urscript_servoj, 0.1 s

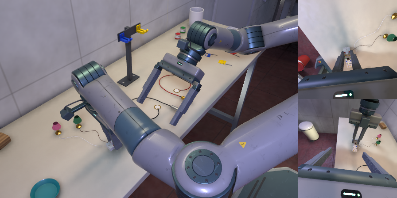R joints 62 -17 -66 83 -127 69 3, 507 407 120, 9 71 -70, 99 -13 0, 128. L joints 54 65 -48 85 -95 97 -87, 575 529 36, -3 -18 -98, 98 -20 0, 24. Torso joints 643. Camera 154 894 654, 48 -61 -63, -78 -62 0
servoj([1.0763, -0.2880, -1.1552, 1.4498, -2.2121, 1.2086, 0.0514]) # right
rq_move(0) # right
servoj([0.9473, 1.1371, -0.8314, 1.4827, -1.6555, 1.6909, -1.5176]) # left
rq_move(207) # left
set_torso([0.643])

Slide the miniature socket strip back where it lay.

servoj([0.9908, 1.1426, -0.8447, 1.2800, -1.6790, 1.7314, -1.8447]) # left
rq_move(255) # left
